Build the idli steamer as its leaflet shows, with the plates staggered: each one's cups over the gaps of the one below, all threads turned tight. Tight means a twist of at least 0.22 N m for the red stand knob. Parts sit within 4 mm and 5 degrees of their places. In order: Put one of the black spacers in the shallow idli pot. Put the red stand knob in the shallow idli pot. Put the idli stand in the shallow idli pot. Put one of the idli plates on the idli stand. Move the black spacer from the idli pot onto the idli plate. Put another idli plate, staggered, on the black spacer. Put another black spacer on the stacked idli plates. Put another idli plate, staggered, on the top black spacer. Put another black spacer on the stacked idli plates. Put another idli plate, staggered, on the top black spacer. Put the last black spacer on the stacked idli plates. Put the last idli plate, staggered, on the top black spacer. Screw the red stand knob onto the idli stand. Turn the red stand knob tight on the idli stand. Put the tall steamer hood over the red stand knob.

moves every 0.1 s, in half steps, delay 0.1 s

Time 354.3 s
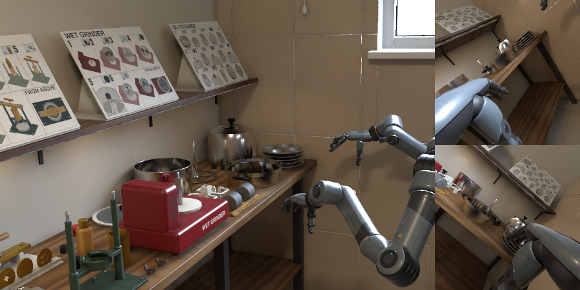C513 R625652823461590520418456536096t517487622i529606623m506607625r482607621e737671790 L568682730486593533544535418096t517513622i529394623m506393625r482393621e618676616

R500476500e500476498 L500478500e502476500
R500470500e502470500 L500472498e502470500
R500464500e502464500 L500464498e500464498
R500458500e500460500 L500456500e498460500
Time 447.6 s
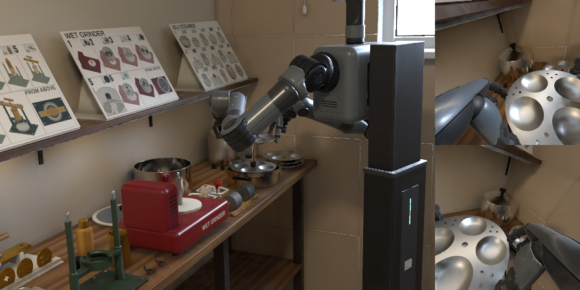C513 R554630822468595494493504600043t514503623i527589624m506535577r487540567e651621819 L511629812532594509538496408043t514497623i527410625m506465577r487460567e516599696

R496514499 L508516503496502497500
R496518497 L508520501
R496526497 L508526501500500500500
R496536497 L508536501
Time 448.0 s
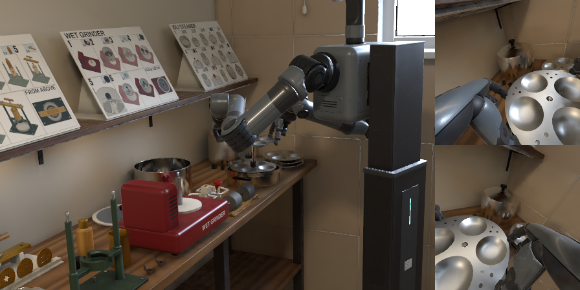C513 R554633822469595492493507600043t514503623i527590624m506535577r487540567e652621818 L511633812534594507537493407043t514497623i527410625m506465577r487460567e516599697

R496552497 L508554501
R496564499e520500499 L508566501
R496566499e518500501 L508566501
R496558499e514502498 L508560501
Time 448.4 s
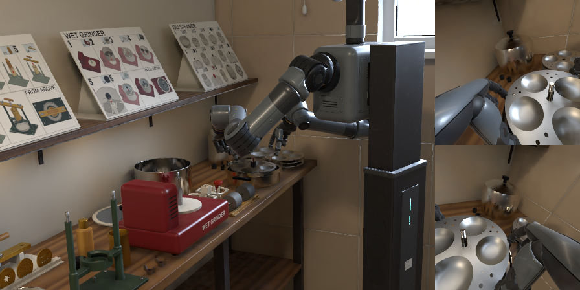C513 R554645822469595492493507600043t513503623i527589624m506535577r487540567e656622818 L511645812534594507538493408043t514497623i527410625m506465577r487460567e519602697

R496542497 L508544501
R498526498 L508526501
R502512498 L502512500
R510504502 L494504499
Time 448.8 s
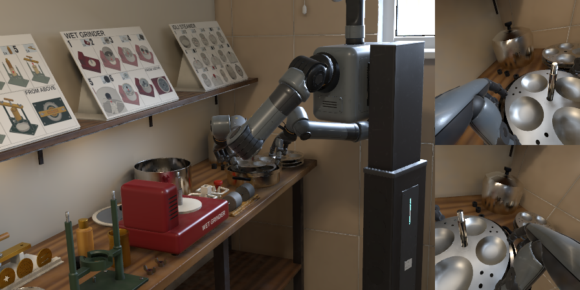C513 R554653822469595492493507600043t514503623i527589624m506535577r487540567e658622817 L511653812534594507538493408043t514497623i527410625m506465577r487460567e521605697

R517500507 L484500500
R520500513 L476500500
R515500510 L482500501
hold
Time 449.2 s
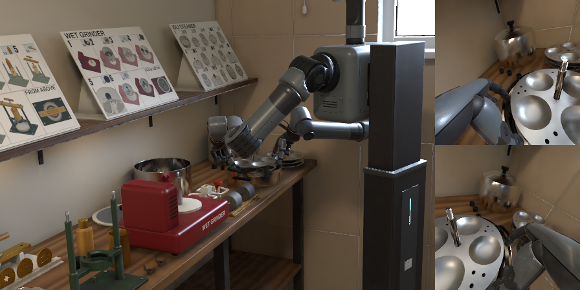C513 R557653823468594491493507600042t517503623i527588625m506535577r487540567e662621817 L507653812534594507538494408042t517497623i527411625m506465577r487460567e520604698

hold
hold
R508490501t500506500i499493500m500509498 L492488497
R509478507t500511500 L483474493
R486472526500496500500t500511500e487492520 L473456494502502500500
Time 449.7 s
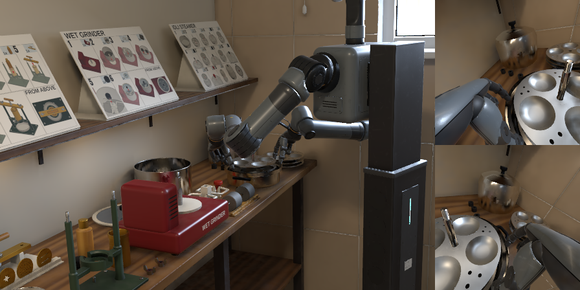C513 R559652824468594491493507600040t517505623i527585625m506539575r487540567e663621817 L506651811534594507538494408042t517497623i527411625m506465577r487460567e519604698

R458470546500492500500t500503500i500495500e465488533 L465444493504504501500
R436470561500492502500t500502500e448486536 L466452495
R422470571500490502500e438484537 L476468498502502500500
R420468575498490502500t500502500e431478538 L488484498
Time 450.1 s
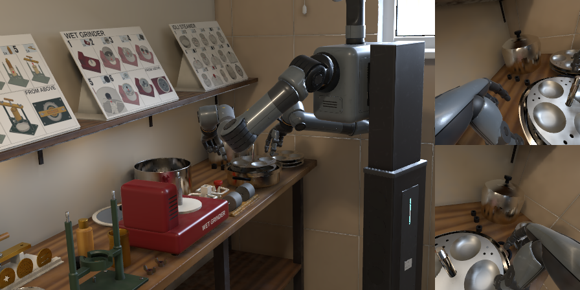C513 R548646835468594490488507599032t517512624i526579625m506544575r487540567e657619823 L499641810533594509536496407042t517497623i527411625m506465577r487460567e516599696

R420470573498490502500t500501500i500497500e432472536
R416482570500488502500t500505500i499493500m500500498r500500498e432470532
R415502568500486502500t500501500i500499500m500499500r500500501e435470526
R420534559500486502500i500502500m500500501r500500501e443474515
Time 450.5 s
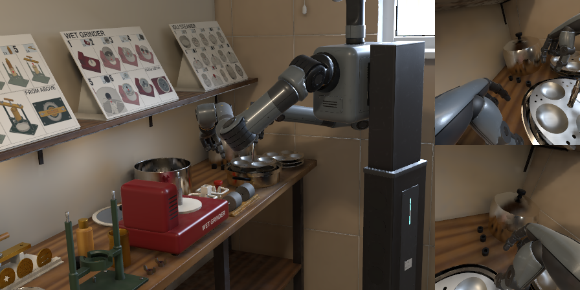C513 R530642850469594485479508597027t517515624i526574625m506544574r487540566e642613831 L498640810533594509536496407042t517497623i527411625m506465577r487460567e515598696

R431564544499486504500m500500501r500500501e451482505
R448578522499488504500
R466578509500492502500
R482560499500494502500
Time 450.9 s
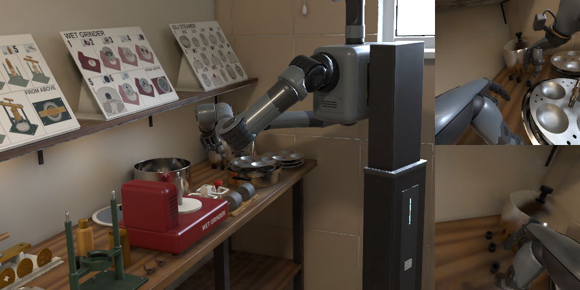C513 R517655858470594481469509595029t517515624i526578625m506544575r487540567e630609833 L498640810533594509536496407042t517497623i527411625m506465577r487460567e515598696

R492538499
R498520498
hold
hold
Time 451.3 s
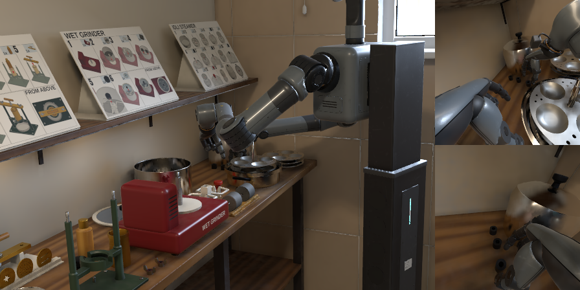C513 R515662858470593480468509594030t517515624i526578625m506544575r487540567e627609830 L498640810533594509536496407042t517497623i527411625m506465577r487460567e515598696

R500500500
R500502500t500503500i500498500
R500514500t500506500i500495500
R500530502
R500538502t500505500i500496500
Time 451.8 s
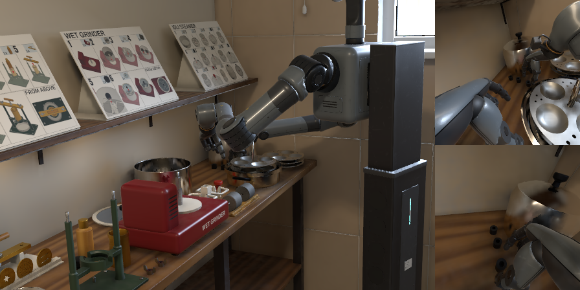C513 R515663858470593481468509594027t517517624i526576625m506544575r487540567e627610830 L498640810533594509536496407042t517497623i527411625m506465577r487460567e515598696

R500534502t500504500i500496500
R500520502t500504500i500496500
Rt500504500i500496500
R500502498t500504500i500496500
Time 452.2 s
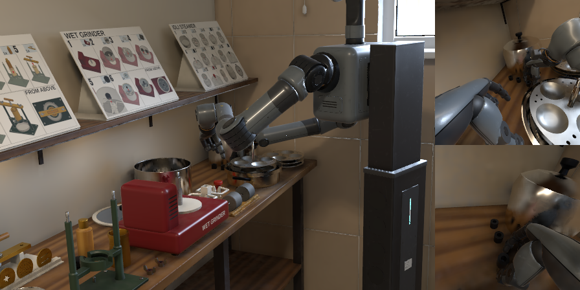C513 R514670859470593481468509594018t517522624i526571625m506544575r487540567e626610828 L498640810533594509536496407042t517497623i527411625m506465577r487460567e515598696

Rt500504500i500496500
Rt500504500i500496500
Rt500504500i500496500
Rt500504500i500496500
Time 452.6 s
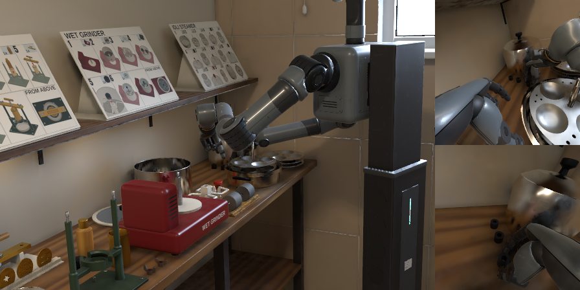C513 R514670858470593481468509594011t517527624i525566625m506544575r487540567e626610828 L498640810533594509536496407042t517497623i527411625m506465577r487460567e515598696

Rt500504500i500495500
Rt500501500i500499500
Rt500504499i499496499m500500499r500500499
Rt501508497i500492497m500500497r500500497
Rt501509497i499491497
R500500500t501509498i499490497m500500497r500500497
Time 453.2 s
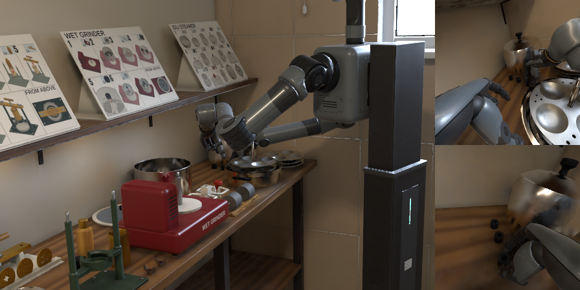C513 R514670858470593481468509594008t517530624i525564625m506544574r487540566e626610828 L498640810533594509536496407042t517497623i527411625m506465577r487460567e515598696

R500488500m500500497r500500497
R500470498500498500500t501507499i499492498m500500497r500500497e508494513
R503444492500494500500t502505499i500496499m500500497r500500497e515490523
R504422484500488500500t502504499m500500497r500501498
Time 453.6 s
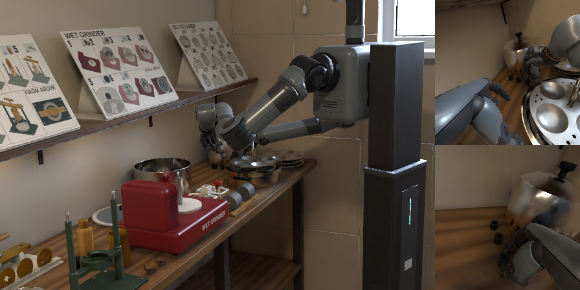C513 R514667858470593481467509594007t516530623i525563625m506544570r487540562e627610829 L498640810533594509536496407042t517497623i527411625m506465577r487460567e515598696

R509404469500478500500
R513396455500468500500t501506499i500495499
R516394448500464500500t501507498i500494498r500501499e525480536
R516394446500462500500t501508498i500493498m500500499
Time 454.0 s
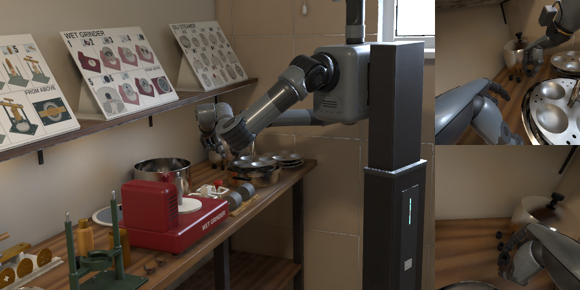C513 R516648852473593476453509588008t517530624i525564625m506544567r487541560e632608835 L498640810533594509536496407042t517497623i527411625m506465577r487460567e515598696

R522402437500460498500t501508498i499491498m500501498r500501498
R531412428500460498500t501509498i499491498r500501498
R543432418498460500500m500501498
R550454413498462500500i499491497m500500498
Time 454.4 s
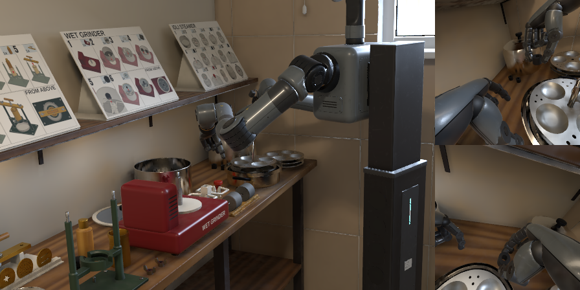C513 R522627838481594470430508571007t516530623i525564625m506545565r487542558e637604841 L498640810533594509536496407042t517497623i527411625m506465577r487460567e515598696

R549480420500468500500t502509498r500500499e529500507
R540504437500476498500
R522520465498486498500
R508526487t502508498i499493498
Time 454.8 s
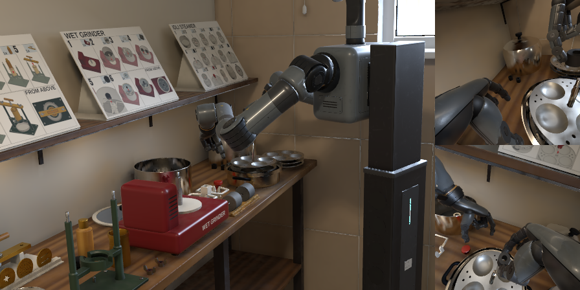C513 R532621821488594467416508553007t516530624i525563625m506545563r486543557e643604842 L498640810533594509536496407042t517497623i527411625m506465577r487460567e515598696

R501518496498498500500t502507498i499494498
Rt502504499i500497499m500500501r500500501
Rm500500503r500499502
Rm500499504r500499503
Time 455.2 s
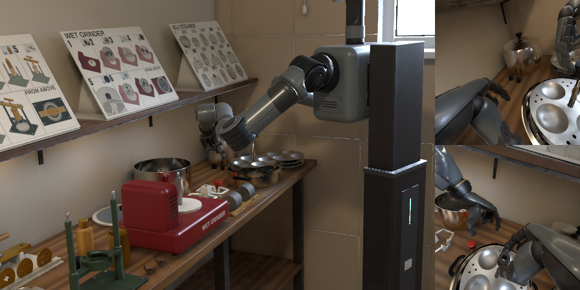C513 R533625819489593466414509551008t517530623i525564625m506545563r486543557e645605841 L498640810533594509536496407042t517497623i527411625m506465577r487460567e515598696

Ri500495499r500499503
R500506500
R500514498498500500500
R500518498
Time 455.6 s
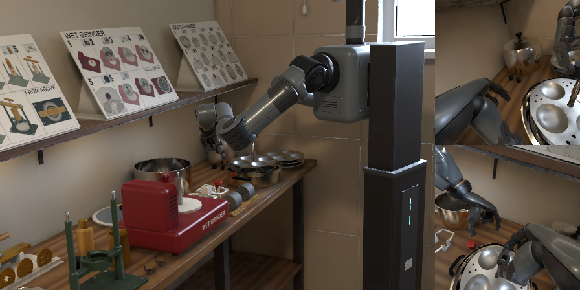C513 R533625819489593466414509551008t517530623i525564625m506544567r487542560e645605841 L498640810533594509536496407042t517497623i527411625m506465577r487460567e515598696

R500518500
R500524500
R500534500
R500550500
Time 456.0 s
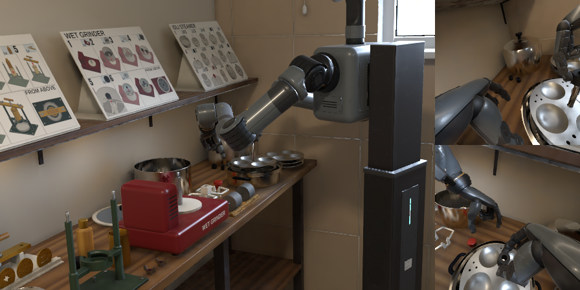C513 R533630819490593465414509551008t517530623i525564625m506544567r487541560e646607840 L498640810533594509536496407042t517497623i527411625m506465577r487460567e515598696

R502564500
R500562500500500500500
R500556500
R500540500
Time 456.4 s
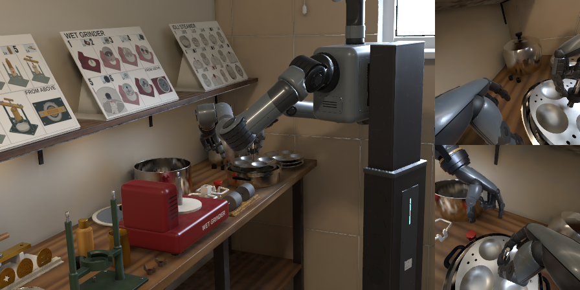C513 R533642819490593465414510550008t517530623i525564625m506544567r487541560e648610837 L498640810533594509536496407042t517497623i527411625m506465577r487460567e515598696

R502526500
hold
R500502500
hold
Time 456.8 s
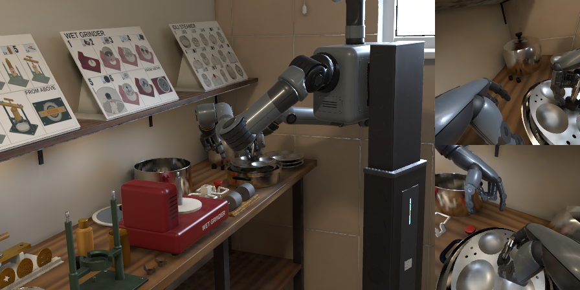C513 R533649819490593465414510550008t517530623i525564625m506544567r487541560e649611835 L498640810533594509536496407042t517497623i527411625m506465577r487460567e515598696

hold
Rt500502500i500498500 L506498511
Rt499500500i500499500 L516498527
R502498502t500499500i500501500 L533496550
R503496505t500498500i500502500 L546494572
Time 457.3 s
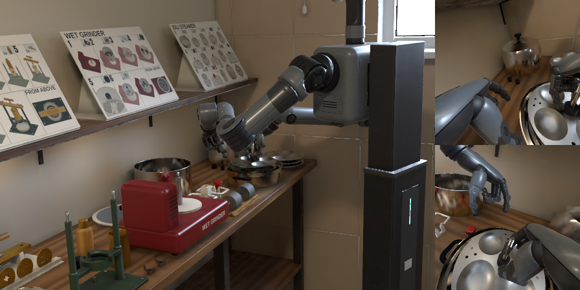C513 R533649819490593465414510550009t517529624i525565625m506544567r487541560e649611835 L501640814533594509536496407042t517497623i527411625m506465577r487460567e515599698

R505490507t501498500i500503500 L557494588
R508482513t500497500i500503500 L564496595
R522470528500506500500t500492500i501508500m500500503r500499502 L566502597
R540464545500512500500t500487500i501512500m500500505r500499504e540482518 L566510597
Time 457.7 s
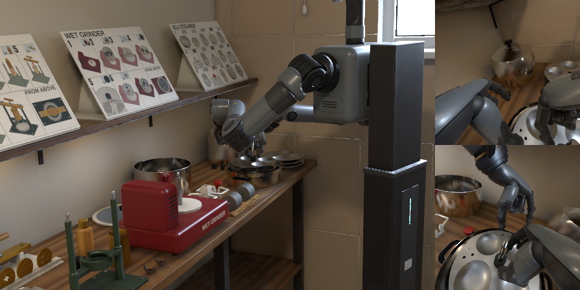C513 R534646821489593465414510551013t517526624i525568625m506544567r487541560e650610836 L513639833533594508535496407042t517497623i527411625m506465577r487460567e516603714

R561480562502524500500t500483500i501516500m500500506r500499505 L568518596
R579498577502538500500t500482500i501516500 L569528594
R587508582502544500500m500500503r500500503 L567538589
R587512582502544498500 L566546583
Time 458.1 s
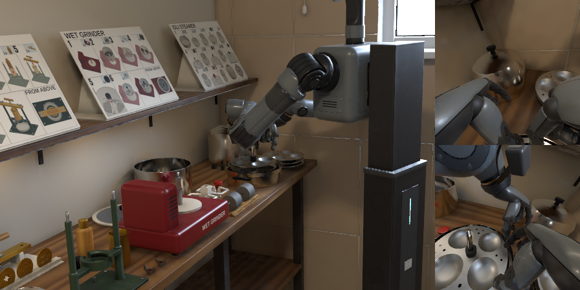C513 R548642836482593469428509569041t517508624i527586626m506544574r487540565e663608837 L528644854534594508535495407042t517497623i527411625m506465577r487460567e522605734

R587516580502544498500e576490479 L559548574
R585518580502542500500 L551544564
R583522580504542501500 L535530546
R583526580504544499500 L520518527
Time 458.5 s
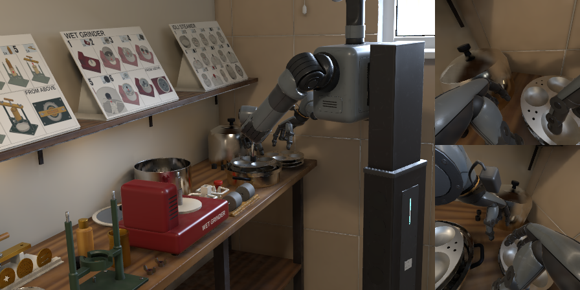C513 R567646854473594478454507588047t517503624i527589625m506544575r487540567e680607832 L541654869533594508535495407042t517497623i527411625m506465577r487460567e533605751

R583532578502544498500 L506510511
R581534575502544498500e537498469
R574534570504540499500e528500474 L498500498500500500500
R563532562504536501500e517502478 L500500500
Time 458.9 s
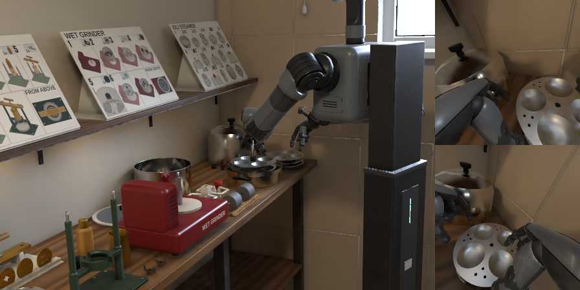C513 R585652871468594489485506599047t517503624i527589625m506544575r487540567e690606825 L542655872533594509536496407042t517497623i527411625m506465577r487460567e536604755

R546524545502526500500e509504483
R528514527502516498500e503504490
R512508512
R504502503500502500500
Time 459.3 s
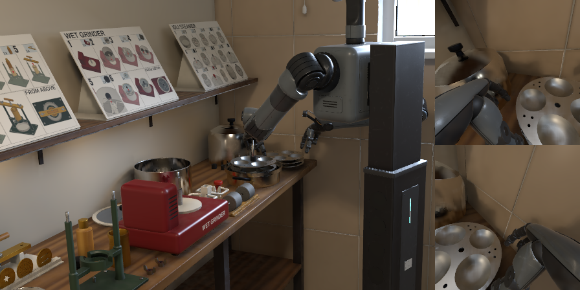C513 R594657880467594496501504600047t517503624i527589625m506544575r487540567e693606821 L542656872533594508536496407042t517497623i527411625m506465577r487460567e536604755

hold
hold
Rm500497499
hold
hold
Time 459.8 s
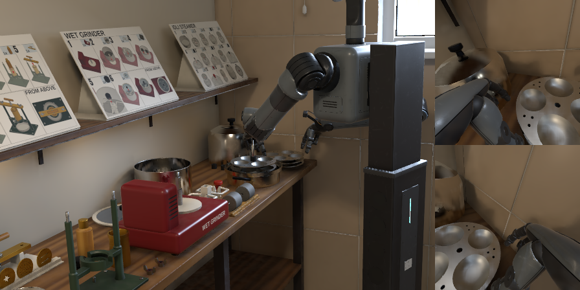C513 R594657880467594496502505600046t517503624i527589625m506542574r487540567e693607821 L542656872533594509536496407042t517497623i527411625m506465577r487460567e536604755

Rm500497499
hold
Rm500497499
Rm500498500
hold
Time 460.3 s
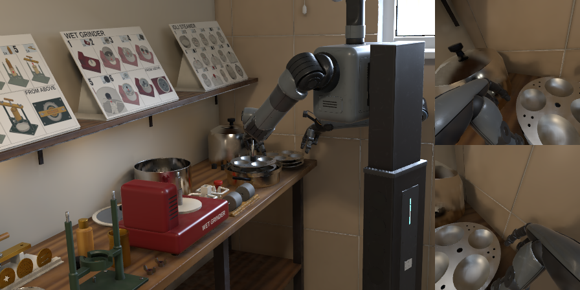C513 R594657880467594496502505600044t517503624i527589625m506538573r487540567e693607821 L542656872533594509536496407042t517497623i527411625m506465577r487460567e536604755

Rm500499501
Rm500499501
Rm500499501
Rm500499501
R500502500m500499501 L500502498
R500508500m500499501 L502510498
R500518500m500499501 L506518499
R500524500m500499501 L508524499
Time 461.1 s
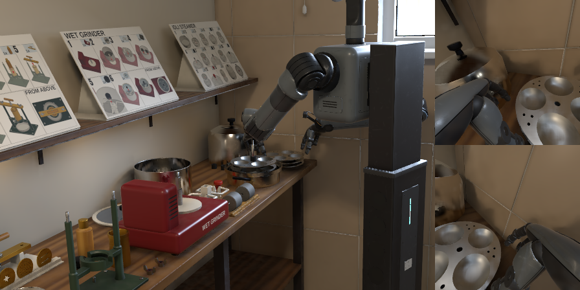C513 R594658880467594496502505600043t517503624i527589625m506536576r487540567e693607821 L542657872533594508536496407042t517497623i527411625m506465577r487460567e536604755

R500528500 L506528501
R494522497 L508524501
R490514497 L512514502
R486506498 L514506502
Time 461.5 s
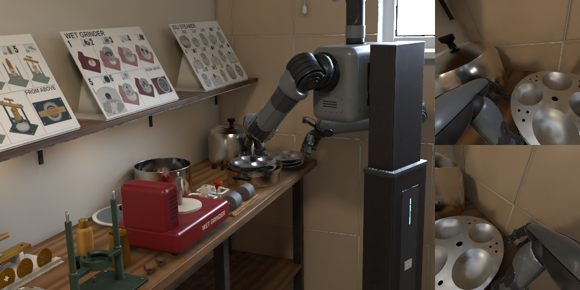C513 R593663880467594496502505600042t517503624i527589625m506535576r487540567e692609820 L544662872533594508536496407042t517497623i527411625m506465577r487460567e538605755

R484502498 L516502504
R486498498 L514500504
R490496498 L512498502
R492496499 L510496502
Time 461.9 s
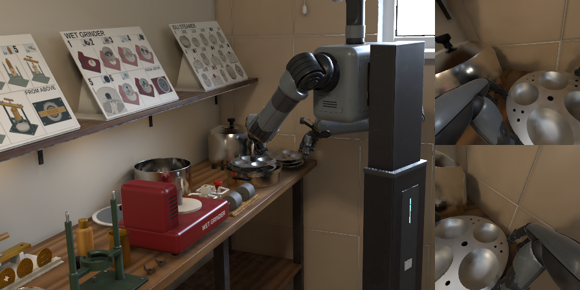C513 R591664880467594496502504600042t515503624i527590625m506535576r487540567e689610820 L546663873533594508536496407042t515497623i527411625m506465577r487460567e540605756

R492492499i500499500 L510494502
R494484497 L510486503
R494480497 L508480501
R494484497 L508482501
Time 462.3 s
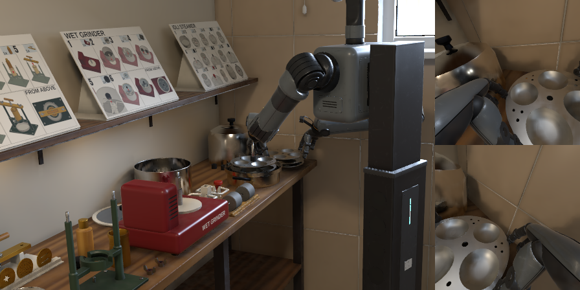C513 R591662880467594496502505600043t514503624i528590625m506535576r487540567e689610820 L546661873533594508536496407042t514497623i527410625m506465577r487460567e540606756

hold
hold
hold
R493490495 L507490497
R488478488 L503478490e483498489
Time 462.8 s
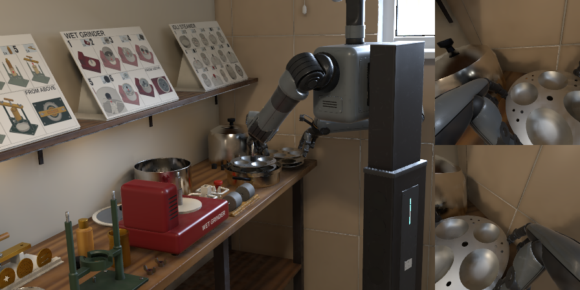C513 R591661880467594496502505600043t514503624i527590625m506535576r487540567e689610821 L546660872533594508536496407042t515497623i527410625m506465577r487460567e539605755

R481460477 L495460481e469496479
R477444468 L490444472e460494470
R470428459500498500500e490498515 L486428461500500498500e457496461
R467414450e481500519 L481414453500498498500e458494457
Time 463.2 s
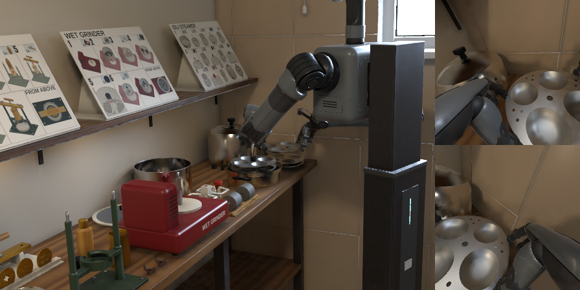C513 R588651875467594496502504600043t514503624i527590625m506535576r487540567e689609821 L544650867533594509536496407042t515497623i527410625m506465577r487460567e533605751

R462412444e471506518 L476412446
R457418437500496500500e459512518 L471418439
R452430428e449516516 L464430430500500500500
R448442419e437520513 L460444419
